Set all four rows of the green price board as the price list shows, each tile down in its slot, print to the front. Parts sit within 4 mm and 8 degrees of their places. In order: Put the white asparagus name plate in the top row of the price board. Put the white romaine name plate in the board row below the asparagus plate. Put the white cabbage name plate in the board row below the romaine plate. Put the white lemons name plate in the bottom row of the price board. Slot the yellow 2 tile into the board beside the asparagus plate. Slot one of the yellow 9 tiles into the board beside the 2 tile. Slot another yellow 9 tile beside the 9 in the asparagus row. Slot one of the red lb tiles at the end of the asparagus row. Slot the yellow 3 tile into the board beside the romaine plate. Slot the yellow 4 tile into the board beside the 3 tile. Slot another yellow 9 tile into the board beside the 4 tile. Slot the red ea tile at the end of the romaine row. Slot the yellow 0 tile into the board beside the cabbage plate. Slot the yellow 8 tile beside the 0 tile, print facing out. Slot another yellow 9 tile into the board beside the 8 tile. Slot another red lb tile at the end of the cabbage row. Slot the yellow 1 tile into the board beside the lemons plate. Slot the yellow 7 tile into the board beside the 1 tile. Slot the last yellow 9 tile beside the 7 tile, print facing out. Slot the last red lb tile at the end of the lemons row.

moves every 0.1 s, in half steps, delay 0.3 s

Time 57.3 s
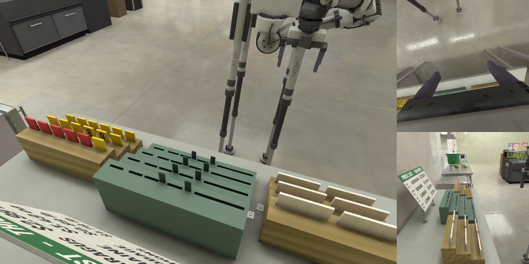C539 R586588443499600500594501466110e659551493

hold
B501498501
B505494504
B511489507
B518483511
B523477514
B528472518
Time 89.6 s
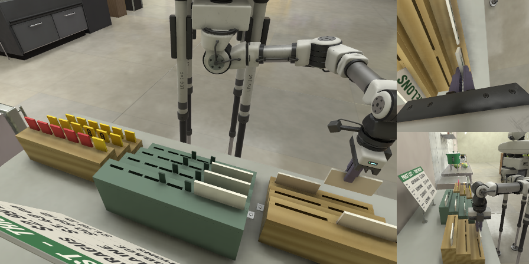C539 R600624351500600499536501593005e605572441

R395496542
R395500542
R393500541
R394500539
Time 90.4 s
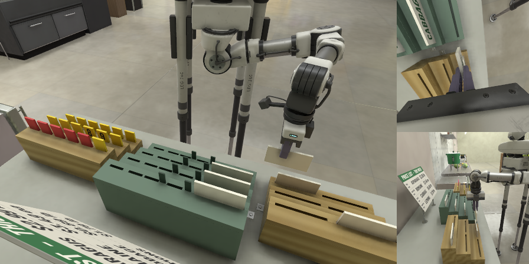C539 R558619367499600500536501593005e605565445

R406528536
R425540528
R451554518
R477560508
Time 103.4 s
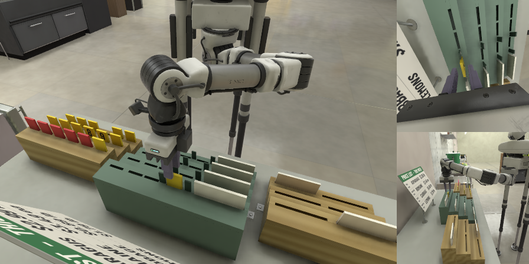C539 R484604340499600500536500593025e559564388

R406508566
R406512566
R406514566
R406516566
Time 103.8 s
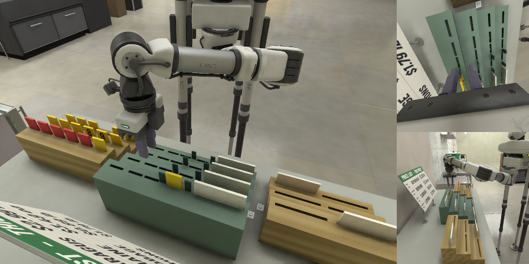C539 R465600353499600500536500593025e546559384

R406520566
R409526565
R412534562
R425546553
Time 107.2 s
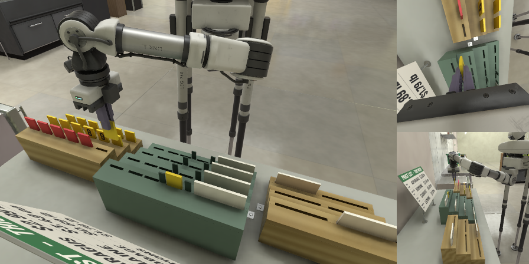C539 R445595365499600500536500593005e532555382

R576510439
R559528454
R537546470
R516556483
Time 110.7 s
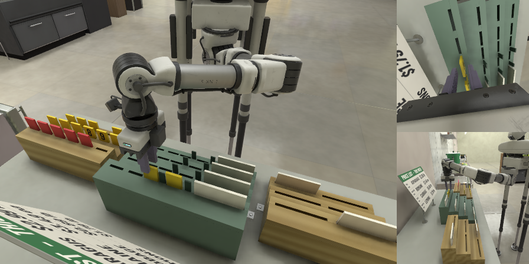C539 R470605345499600500536500593025e551565384

R417502571
R415514575
R416520573
R417522571
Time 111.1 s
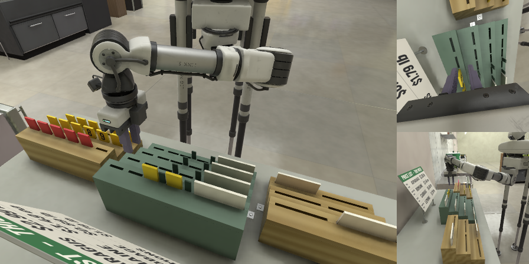C539 R458600356499600500536500593025e544560383

R418522574
R418520574
R416520573
R416520573
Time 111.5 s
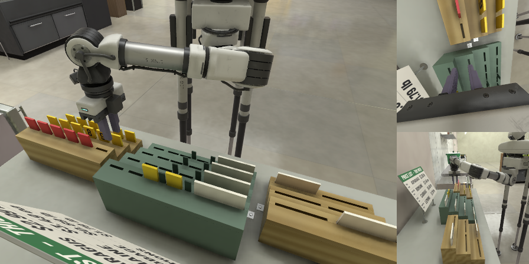C539 R441604371500600500536500593025e531559381

R416522573
R419522572
R417522571
R419526572
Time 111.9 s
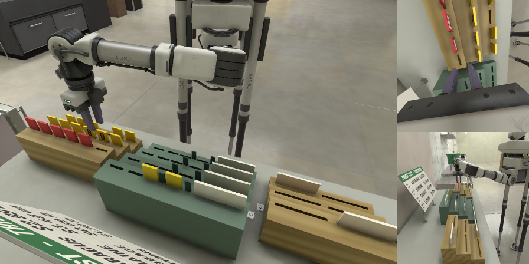C539 R424609386500600500536500593025e516559380

R419532572
R422542569
R434552557
R454564541
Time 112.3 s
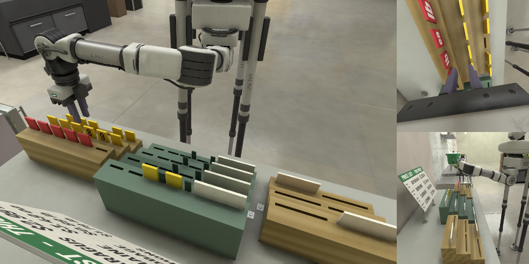C539 R407614400500600500536500593025e498560382

R474564524
R489556510
R497540501
R500524500
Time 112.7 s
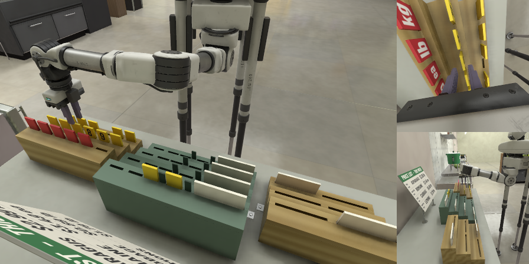C539 R395625411500600501536500593025e483564386

R500510500
hold
hold
R500500500499500502475
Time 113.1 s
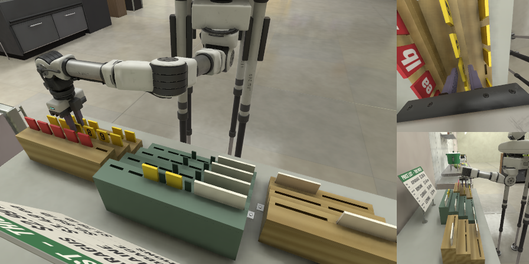C539 R394632412499600501536500593025e481569386

hold
R500500500500500500500
hold
hold
hold
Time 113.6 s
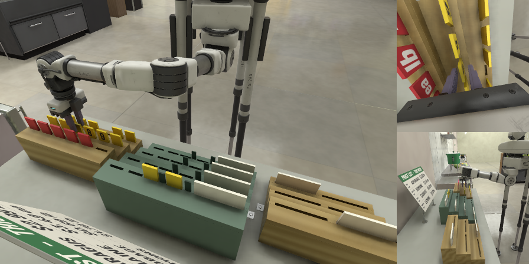C539 R394632412499600500536500593025e481569386

R500498500
R500490500
R502478501
R502456501
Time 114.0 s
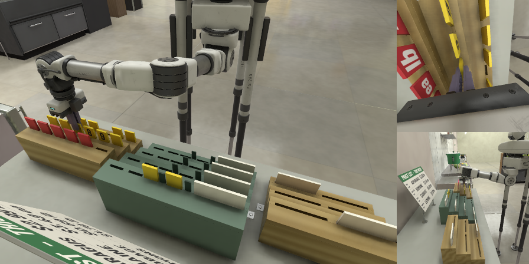C539 R394632412499600500536500593005e481569386

R503438499
R508422492e509470504
R519418482e522470499
R541424461
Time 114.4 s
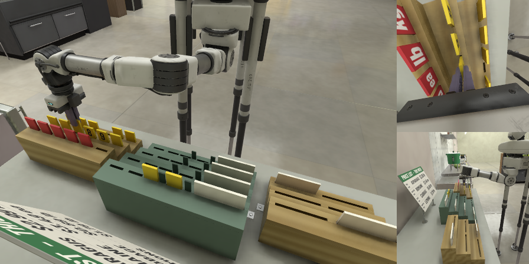C539 R394626412499600501536500593005e482567386

R560434443
R571448431
R575460428
R578470425
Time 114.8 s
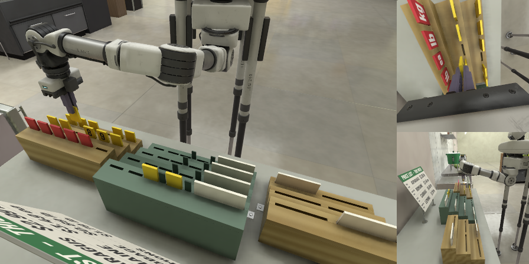C539 R400610406499600500536500593005e486560386

R581474424
R581474424
R579474423
R579476423
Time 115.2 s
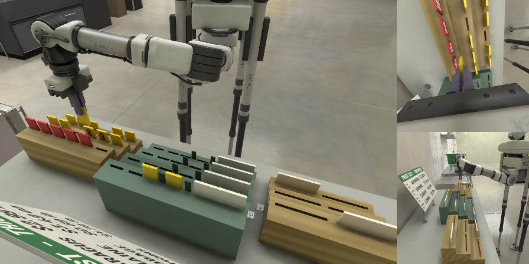C539 R415602391499600500536500593005e503557382

R579476423
R579476423
R579476423
R581480424
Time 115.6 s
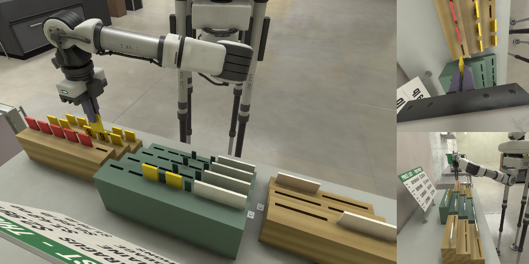C539 R432597376499600500536500593005e519556381

R581486424
R574500430
R564514438
R542536457
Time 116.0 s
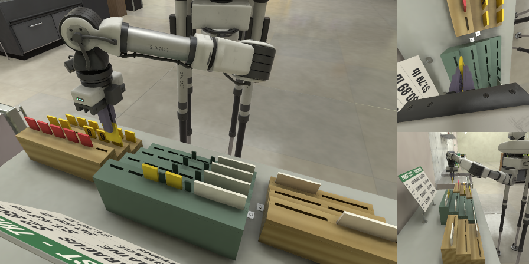C539 R448593360499600500536500593005e532556382

R524550475
R508556491
R503548497
R500532500
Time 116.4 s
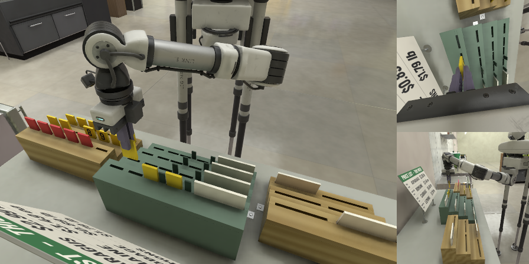C539 R459597349499600500536500593005e541559382

R500516500
hold
hold
hold
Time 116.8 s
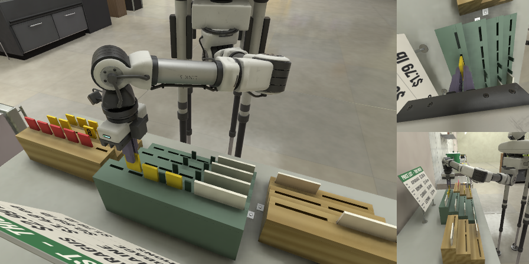C539 R460605348499600500536500593005e543564382

R497506501
R497514501
R498522499
R500524500
R500524500
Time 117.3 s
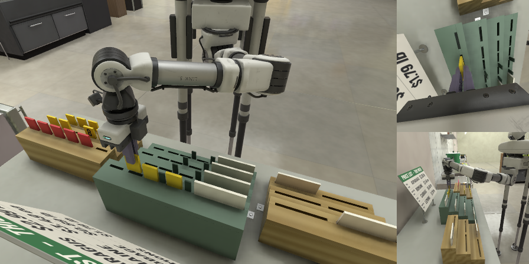C539 R460607348499600500536500593005e543564382

R500520500
R500512500
hold
hold
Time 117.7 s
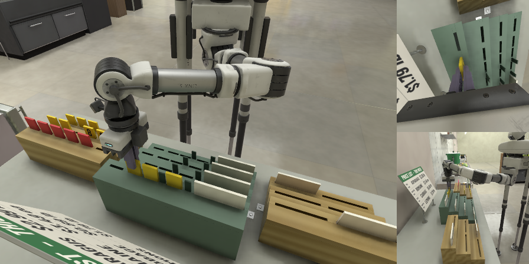C539 R460611348499600500536500593005e543566381

R500500500500500500520
hold
hold
hold
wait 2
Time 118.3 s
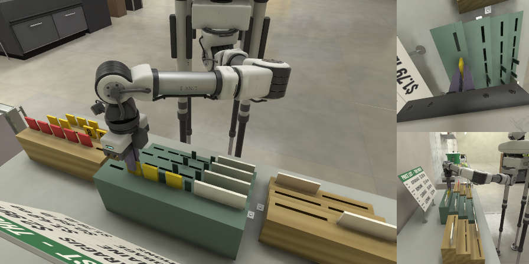C539 R460612348499600500536500593005e544567381

R500498500
R500490500
R500478500
R494460504
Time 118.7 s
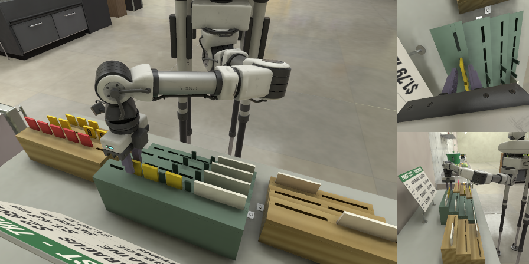C539 R460612348499600500536500593025e544567381

R486446512
R467448527
R444460543
R424480559
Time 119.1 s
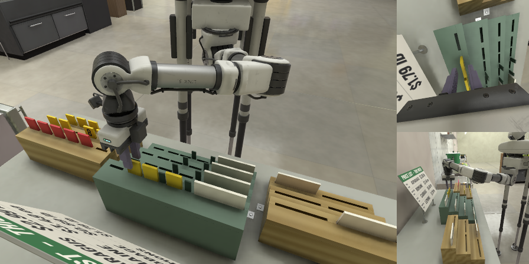C539 R459607349499600500536501593025e543565381

R415496566
R413510571
R411516570
R411522570
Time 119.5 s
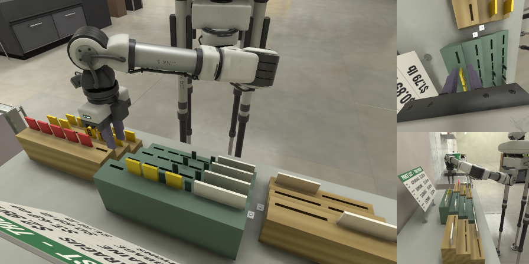C539 R447600358499600500536500593025e535560381

R412526569
R417536566
R421544562
R437558549
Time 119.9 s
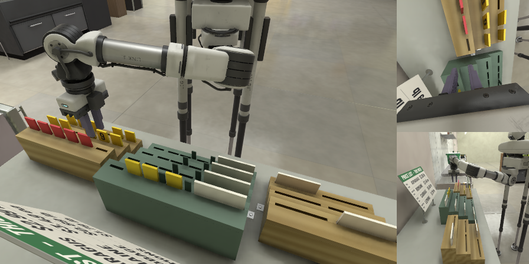C539 R429603373499600500536500593025e520559380

R457564534
R480562515e485536494
R493552506
R498534499
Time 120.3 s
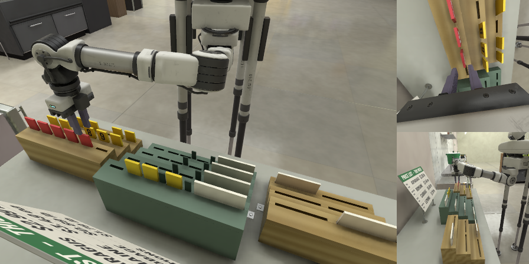C539 R415613384499600500536500593025e506562380

R500516500
hold
hold
R501500498
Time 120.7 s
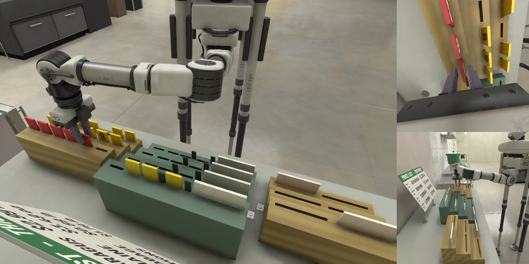C539 R413622385499600500536500593025e503568379

hold
hold
R500500500500500500475
hold
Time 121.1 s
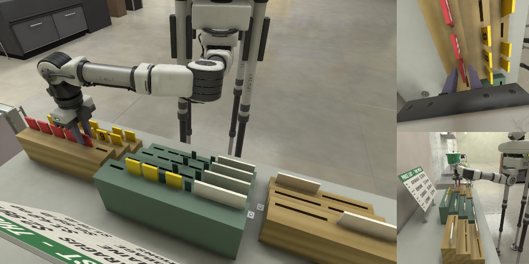C539 R413623385499600500536500593025e504568379

hold
hold
hold
hold
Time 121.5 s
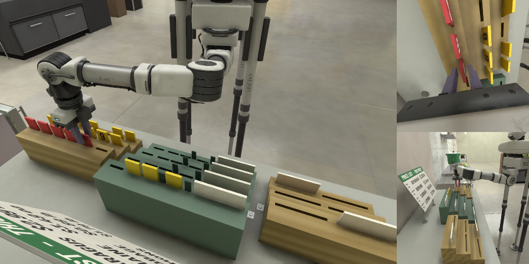C539 R413623385499600500536500593025e504568379

hold
hold
R500496500
R500488500
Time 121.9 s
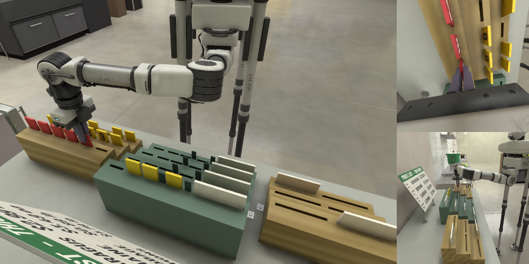C539 R413623385499600500536500593005e504568379

R500472500
R500452500
R503432497
R511418490
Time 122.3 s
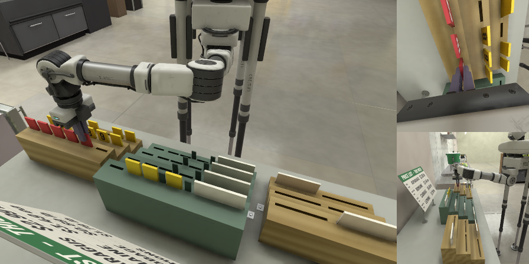C539 R413620385499600500536500593005e504567379

R526416476
R546424459
R562438442
R574454430
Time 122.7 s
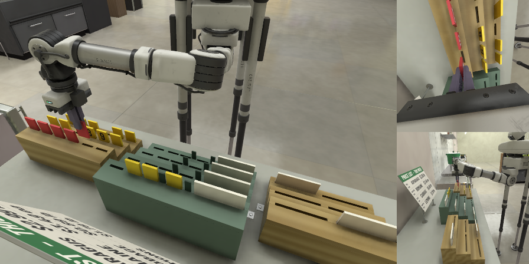C539 R414607384499600500536500593005e504561381

R578468425
R581478424
R577488427
R571502432
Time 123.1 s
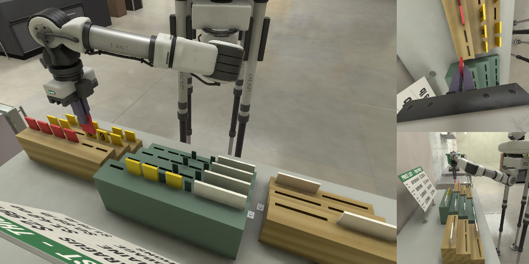C539 R427595372499600500536500593005e514556381

R557520444
R537542464
R519556480
R507556494
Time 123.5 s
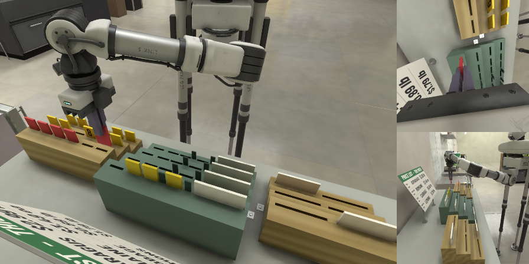C539 R442594357499600500536500593005e526557381

R501544498
R500526500
R498512499
R500504500
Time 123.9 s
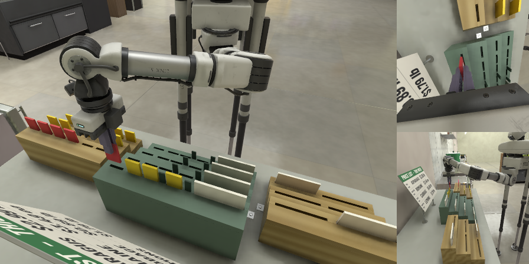C539 R446604354499600500536500593005e531562380

hold
R500500500
hold
hold
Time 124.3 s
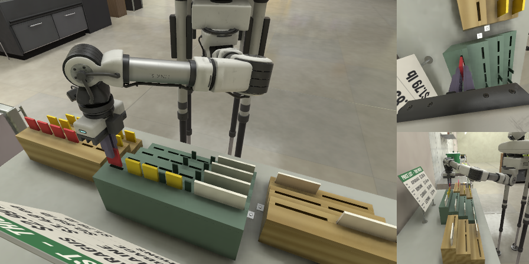C539 R446607354499600500536500593005e532563379

hold
R500506500
R500512500
R500520500
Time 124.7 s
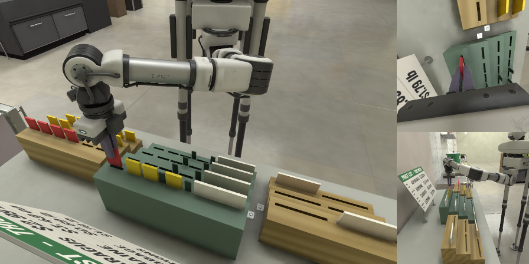C539 R446607354499600500536500593005e532563379

R500524500
R500524500
R500520500
R500512500
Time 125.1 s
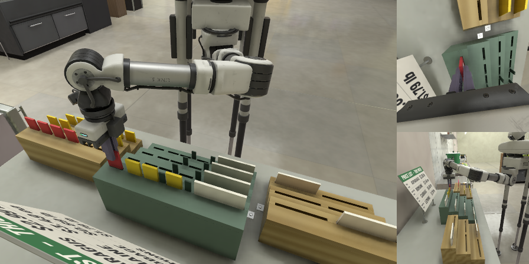C539 R446609354499600500536500593005e532565379

hold
hold
hold
hold
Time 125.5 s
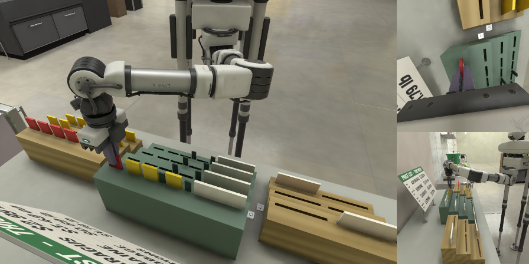C539 R446613354499600500536500593005e533566379

hold
R500502500500500500520
hold
hold
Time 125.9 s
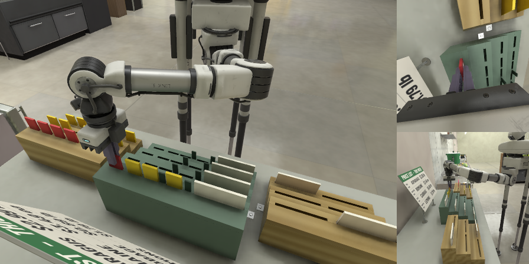C539 R446613354499600500536500593005e533566379

hold
hold
hold
R500496500
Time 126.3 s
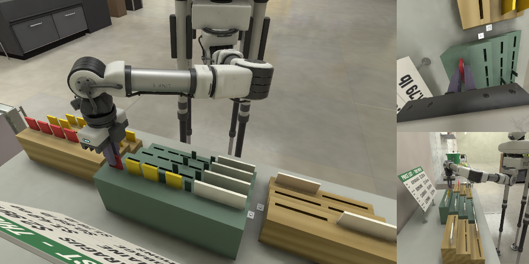C539 R446613354499600500536500593016e533566379

R500488500
R499476502
R495458507
R489450515
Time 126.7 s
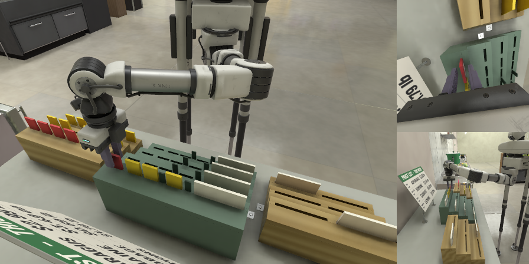C539 R446612354499600500536500593025e533566379

R478456536
R466474557
R453496578
R445512587
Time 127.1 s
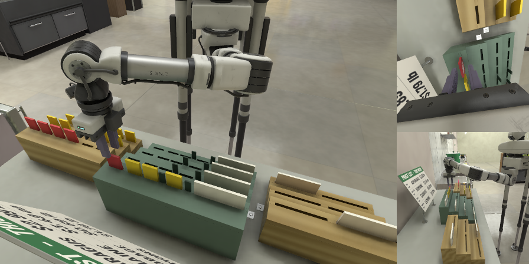C539 R445604356499600500536501593025e531563380

R443526591
R443532591e452512495
R443536591
R444536589
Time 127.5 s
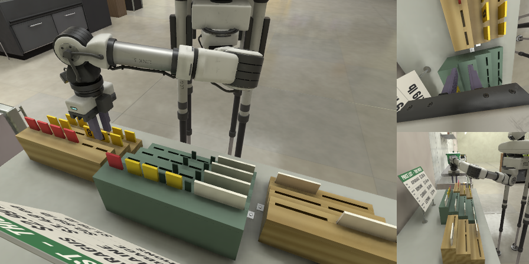C539 R435604372499600500536500593025e526560380

R444536589
R444536589
R444536589
R444536589
